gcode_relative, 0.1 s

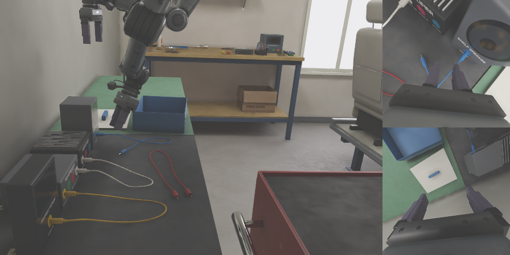R 515 3 375, 0 0 -100, 0 100 0, 94. L 346 186 87, 30 33 -90, 74 -68 0, 31. Base. Camera -149 1301 511, 17 -93 -33, -98 -20 4

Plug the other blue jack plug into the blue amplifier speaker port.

T2 G91 G1 X-6.8 Y1.6 Z-1.7 A-0.2 B0.1 C4.2 S31.4
